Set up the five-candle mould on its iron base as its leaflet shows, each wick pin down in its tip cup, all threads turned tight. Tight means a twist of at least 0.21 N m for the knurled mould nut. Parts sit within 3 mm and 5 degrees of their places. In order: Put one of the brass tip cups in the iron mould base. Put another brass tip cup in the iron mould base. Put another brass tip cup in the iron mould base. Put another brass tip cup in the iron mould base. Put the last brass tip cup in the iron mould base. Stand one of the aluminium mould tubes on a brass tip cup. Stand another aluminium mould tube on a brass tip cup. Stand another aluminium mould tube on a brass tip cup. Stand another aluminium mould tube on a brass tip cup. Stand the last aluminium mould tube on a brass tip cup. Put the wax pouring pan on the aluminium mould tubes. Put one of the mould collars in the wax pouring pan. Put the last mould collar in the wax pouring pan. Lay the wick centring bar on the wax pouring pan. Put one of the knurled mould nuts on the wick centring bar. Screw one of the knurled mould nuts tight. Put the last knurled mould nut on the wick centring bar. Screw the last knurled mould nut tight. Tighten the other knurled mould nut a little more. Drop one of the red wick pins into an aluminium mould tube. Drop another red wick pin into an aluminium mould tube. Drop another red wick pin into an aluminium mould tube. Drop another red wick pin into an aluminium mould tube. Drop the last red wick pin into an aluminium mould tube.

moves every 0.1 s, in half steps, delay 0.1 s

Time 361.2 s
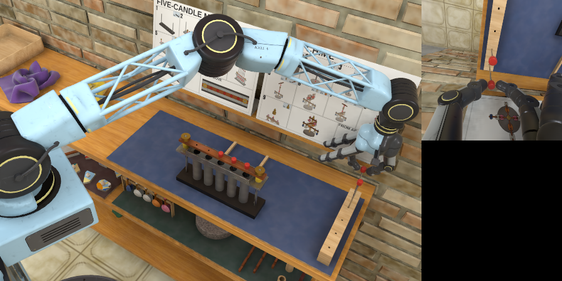C545 R615728454499599511410495542015t500480676i530621660m500518678r470621660e502632455

Rt500501499m500498499
Rt500508496i500502498m500486494r500502498
Rt500517492i500498501m500474487r500499501
Rt500523489i500495504m500466481r500495504
R496492498t500522490i500493505m500467482r500493506
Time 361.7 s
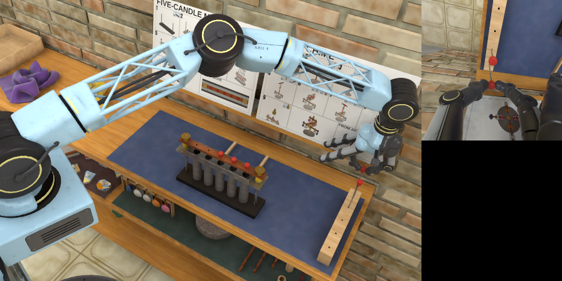C545 R615728454499599511410495542010t500482675i530619662m500515678r470620662e502632455

R498482498i500495504r500492506
R498464498i500497502r500493505
R496450498i500499500r500495503
R496438500
